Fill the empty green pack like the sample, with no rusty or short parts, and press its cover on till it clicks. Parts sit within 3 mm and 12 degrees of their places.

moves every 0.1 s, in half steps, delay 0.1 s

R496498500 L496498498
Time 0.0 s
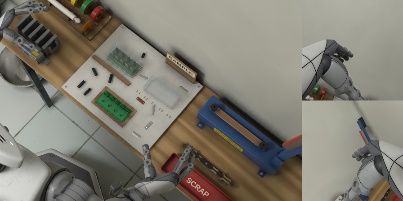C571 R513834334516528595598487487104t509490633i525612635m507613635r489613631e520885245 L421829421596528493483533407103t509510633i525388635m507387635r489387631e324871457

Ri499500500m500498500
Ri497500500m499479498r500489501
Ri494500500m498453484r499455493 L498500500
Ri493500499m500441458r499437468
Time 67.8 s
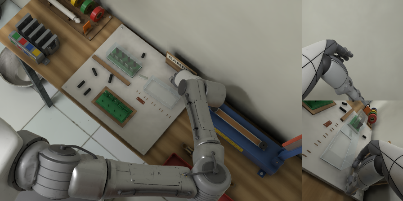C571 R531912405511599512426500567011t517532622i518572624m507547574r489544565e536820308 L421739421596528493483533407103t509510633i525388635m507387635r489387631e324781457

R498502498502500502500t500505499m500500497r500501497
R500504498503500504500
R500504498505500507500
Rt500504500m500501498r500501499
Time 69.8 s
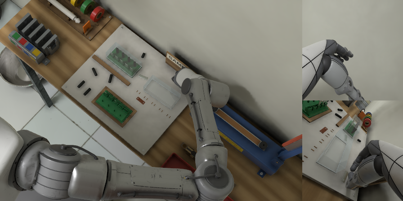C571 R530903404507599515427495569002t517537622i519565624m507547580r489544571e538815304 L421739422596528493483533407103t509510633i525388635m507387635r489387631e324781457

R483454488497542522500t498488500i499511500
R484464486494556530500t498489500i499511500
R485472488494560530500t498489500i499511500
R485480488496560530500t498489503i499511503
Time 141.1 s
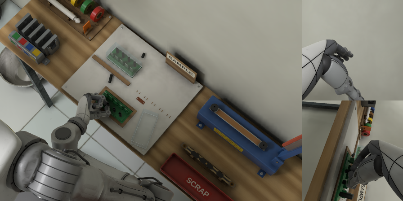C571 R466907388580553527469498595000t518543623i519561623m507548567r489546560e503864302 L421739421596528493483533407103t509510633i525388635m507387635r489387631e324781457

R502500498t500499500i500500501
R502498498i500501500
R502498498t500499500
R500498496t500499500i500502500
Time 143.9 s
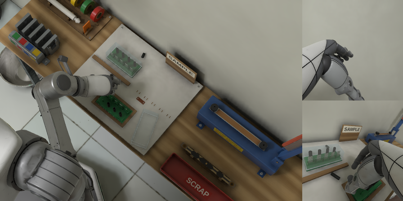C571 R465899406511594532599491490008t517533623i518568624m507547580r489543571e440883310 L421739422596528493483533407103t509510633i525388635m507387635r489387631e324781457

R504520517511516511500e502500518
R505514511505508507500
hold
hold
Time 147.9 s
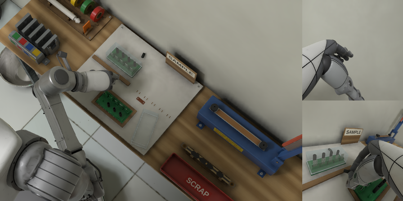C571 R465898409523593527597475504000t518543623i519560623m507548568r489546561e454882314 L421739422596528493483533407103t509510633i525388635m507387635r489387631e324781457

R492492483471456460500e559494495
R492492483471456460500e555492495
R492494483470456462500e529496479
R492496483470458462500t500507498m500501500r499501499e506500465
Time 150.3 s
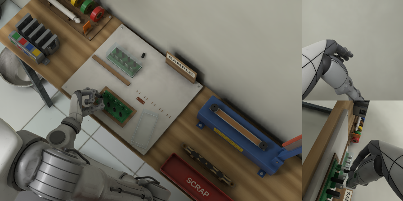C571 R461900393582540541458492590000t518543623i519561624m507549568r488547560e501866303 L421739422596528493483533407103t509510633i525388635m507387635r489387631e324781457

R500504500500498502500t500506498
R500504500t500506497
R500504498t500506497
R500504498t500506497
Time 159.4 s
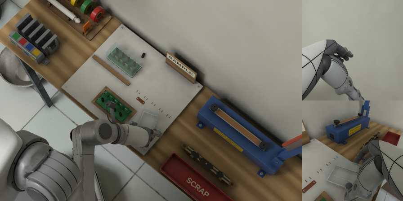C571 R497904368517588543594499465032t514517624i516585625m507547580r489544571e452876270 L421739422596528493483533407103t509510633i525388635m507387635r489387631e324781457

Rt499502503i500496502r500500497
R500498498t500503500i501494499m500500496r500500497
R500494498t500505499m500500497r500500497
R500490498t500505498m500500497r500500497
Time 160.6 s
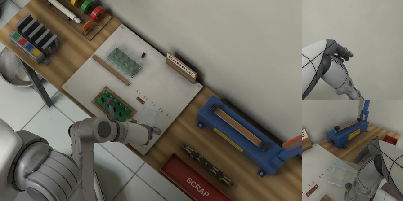C571 R497897368517588543594499465032t514517626i516584627m507548570r489546562e453877272 L421739422596528493483533407103t509510633i525388635m507387635r489387631e324781457

hold
R487484508502494500500
R476468517502484500500
R467468526500464500500
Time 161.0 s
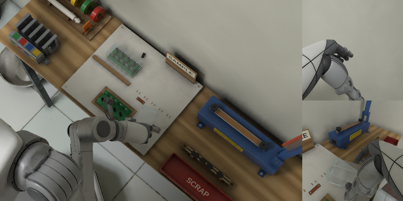C571 R495894370515588545595499470032t514517626i516584627m507548570r489546562e453877273 L421739422596528493483533407103t509510633i525388635m507387635r489387631e324781457

R460476531500444500500t499504500e560482473
R460484531502436498500t499504500e579472463
R462490530502434498500t499504499e587466466
R462492532502432500500t499505499e592462473
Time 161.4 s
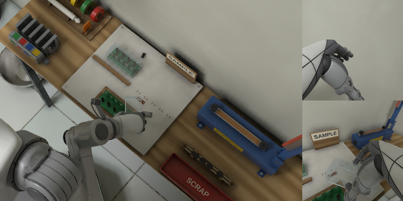C571 R486890378496588547599498513032t514517626i516584627m507548570r489546562e468872266 L421739421596528493483533407103t509510633i525388635m507387635r489387631e324781457

R462494532502432500500t499505499e597458484
R464496530502436500500t499504499e599454494
R464498530502438500500t499504499
R469500526502446500500t499504500
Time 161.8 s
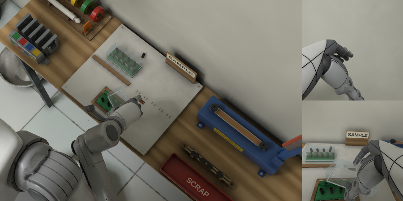C571 R477890385475588540582497558032t514517625i516584627m507548570r489546562e488863265 L421739422596528493483533407103t509510633i525388635m507387635r489387631e324781457

R471504523502454500500t499504500
R473510521500466500500t499504500i501496499
R478514515500480502500t499505499
R487510508500490502500t499505499
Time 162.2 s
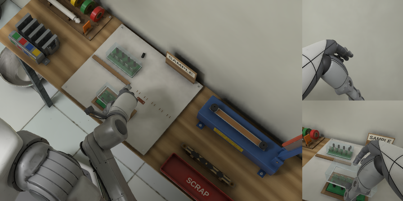C571 R471892389466588533565497576032t514517626i517584627m507548570r489546562e497859269 L421739422596528493483533407103t509510633i525388635m507387635r489387631e324781457

Rt499505499i500496499
Rt499504499
Rt499504500
R500500498t499504500
R498508498500502498500t499505500
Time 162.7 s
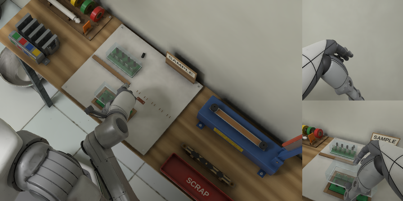C571 R470892390465588532563497577032t514517626i517584627m507548570r489546562e498859269 L421739421596528493483533407103t509510633i525388635m507387635r489387631e324781457

R498516496500502496500t499505499
R498524496t499505499
R498528498t499505499e492504499
R498526500t499504499e494504501
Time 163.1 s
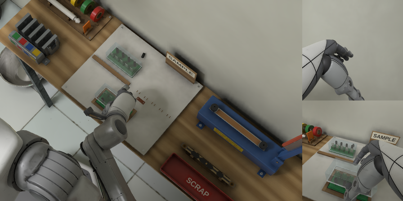C571 R471897389467589532564496577032t514517626i517584626m507548570r489546562e495860268 L421739422596528493483533407103t509510633i525388635m507387635r489387631e324781457

R500524498t499504499e492504499
R498520498t499505499e492504499
R498518498t499505500e494504501
R498514498t499505500
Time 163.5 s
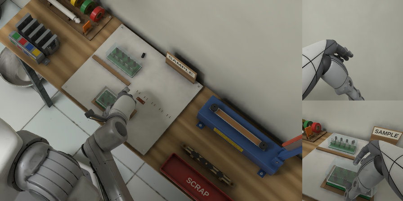C571 R470902390467589532564496577033t514517625i517584626m507548570r489546562e494861268 L421739422596528493483533407103t509510633i525388635m507387635r489387631e324781457

R500510498t499505500
Rt499505499
Rt499505499
Rt499505499
Rt499505499
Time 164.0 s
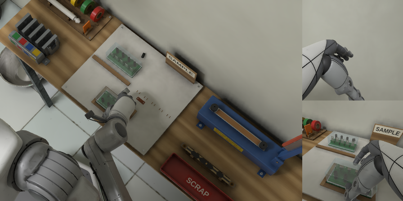C571 R470904390467589532564496577034t514516626i516585627m507548570r489546562e493861268 L421739422596528493483533407103t509510633i525388635m507387635r489387631e324781457

Rt499504499i500496499
Rt500501500i500499500
Rt500500501i500500501
Rt500499501i500501501
Rt500499502i500501502
Rt500500501i500501502
Rt499498503i500503504
Rt499497503
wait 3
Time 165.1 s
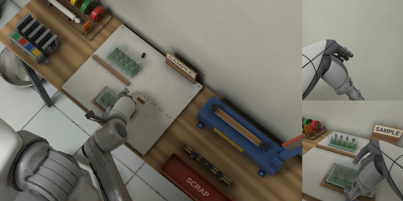C571 R471904390467589532564496577040t513512630i516589632m507548570r489546562e493861268 L421739422596528493483533407103t509510633i525388635m507387635r489387631e324781457

hold
hold
R498494498
R498488498
R500484498i500501500m500499503r500499502
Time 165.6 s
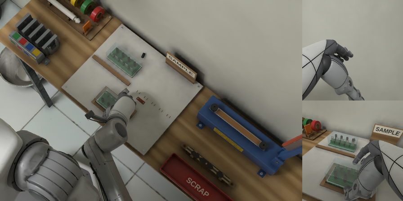C571 R470903389467589532564496577040t513512630i516589632m507548570r489546562e493861268 L421739422596528493483533407103t509510633i525388635m507387635r489387631e324781457

R500482498t500501498i500500498m500499511r500498509
R500482498t500501500i500500499m500499510
R500484498t500505500i500496500m500500504r500499504
R498490498t500501499i500500499m500501502r500500502
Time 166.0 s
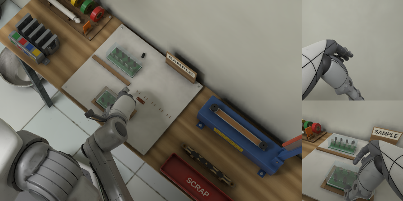C571 R471899389467589533564496577038t513513629i516588630m507546579r489544570e495860268 L421739422596528493483533407103t509510633i525388635m507387635r489387631e324781457

R498496498t500503499i500497499m500501500r500500501
Rt500504499i500496499m500500497r500501497
Rt500498499i500501499m500500501r500500501
Rt501501495i500499495
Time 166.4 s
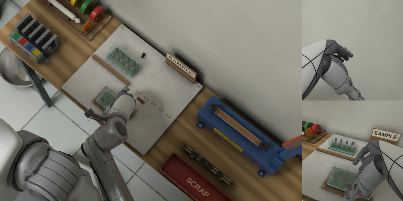C571 R471899389467589533564496577032t514517629i516584630m507547578r489544569e495860268 L421739422596528493483533407103t509510633i525388635m507387635r489387631e324781457

Rt501503494i500496494
Rt502508495i501492495
Rt502508498i501490498
Ri500497500
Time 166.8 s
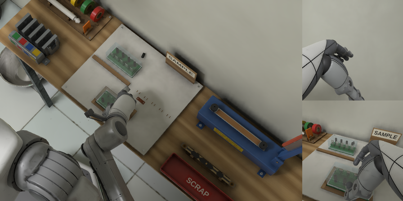C571 R471899389467589532564496577026t515521622i517579623m507547580r489543572e495860268 L421739422596528493483533407103t509510633i525388635m507387635r489387631e324781457

Rt501504500i500496500
Rt499498502i500499500
Rt499496502i501495499m500500498r500500499
Rt500501499i500499500m499500500r499500500
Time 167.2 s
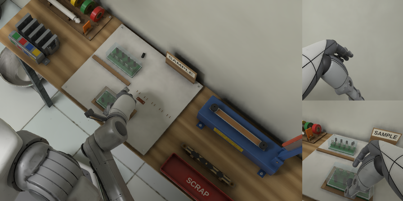C571 R471899389467589532564496577021t515524623i517575624m507547580r489543572e495860268 L421739422596528493483533407103t509510633i525388635m507387635r489387631e324781457

Rt501504498i500499500r499500500
Rt501508497i500497499m500500499r500500499
Rt500501500i500501500m501500500r501500500
Rt500501500
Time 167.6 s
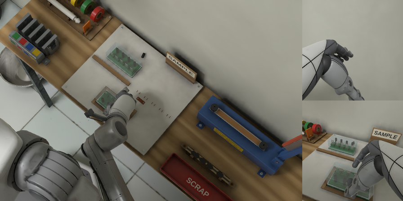C571 R471899389467589532564496577015t516528622i518572623m507547579r489543571e495860268 L421739422596528493483533407103t509510633i525388635m507387635r489387631e324781457

Rm500500501
hold
R498502498
R498506498
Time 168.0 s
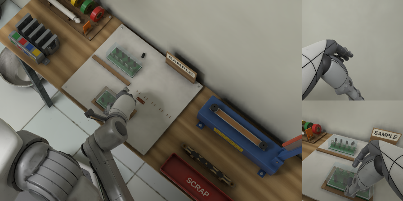C571 R471899389467589532564496577016t516528622i518574623m507547580r490543571e495860268 L421739422596528493483533407103t509510633i525388635m507387635r489387631e324781457

R500508498
R500508498
R498508498
R498510498
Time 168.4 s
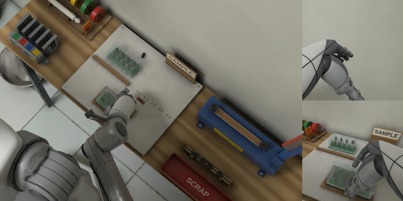C571 R471901389467588533564496577016t516528621i518574623m507547580r490543571e494861268 L421739421596528493483533407103t509510633i525388635m507387635r489387631e324781457

R500512500t500499501
R500514500
Rt500499502
Rt500501501i500498500m500500499r500500499
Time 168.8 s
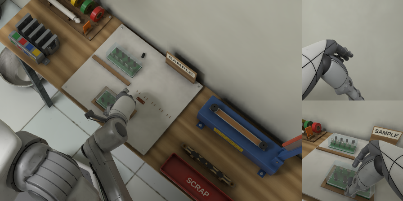C571 R470901389467588533564496577016t516528620i518574623m507547580r490543571e494861268 L421739421596528493483533407103t509510633i525388635m507387635r489387631e324781457

Rt500503501i500496499m500500497r500500497
Rm500500496
R502508498t500503501r500500497
R504488498t499499503i500503502m500499500r499500500
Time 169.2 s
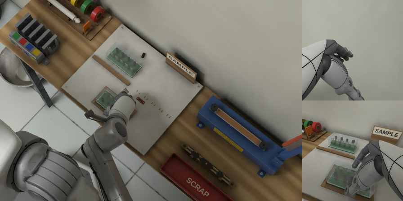C571 R470901389466589532564497577013t516529620i518570622m507547576r490544568e494861268 L421739421596528493483533407103t509510633i525388635m507387635r489387631e324781457

R511464495t498491506i499512506m500500503r500500502e522484499
R526438483t497484506i498517507m500500504r500500504e542462489
R544426469i499514505e555442475
R560434457e557426461
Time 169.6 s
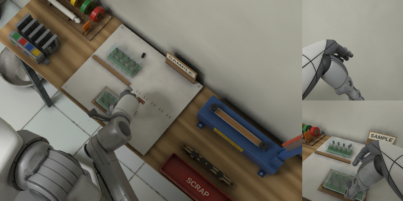C571 R476890386467589532564496577034t514516627i516586629m507547580r490543571e502853265 L421739422596528493483533407103t509510633i525388635m507387635r489387631e324781457

R568450452t499496500i500502500e552414452
R566466458t500498500e542416453
R557476463e529426459
R546482469e520440468
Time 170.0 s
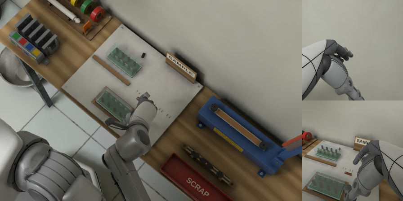C571 R490882377466588532564496577038t513513628i516588629m507547580r489543572e511836254 L421739421596528493483533407103t509510633i525388635m507387635r489387631e324781457

R535488476e515452478
R518494488t500500501
hold
hold
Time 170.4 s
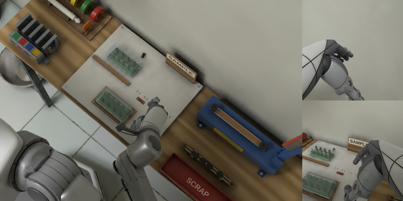C571 R495881374466588532564496577039t513513628i516588629m507547580r489543572e513829251 L421739421596528493483533407103t509510633i525388635m507387635r489387631e324781457

hold
R498498498
hold
hold
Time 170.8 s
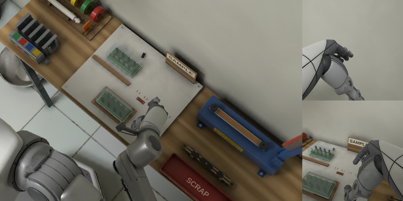C571 R495881374467589532564496577038t513513628i516588629m507547580r489543572e513829251 L421739421596528493483533407103t509510633i525388635m507387635r489387631e324781457

hold
hold
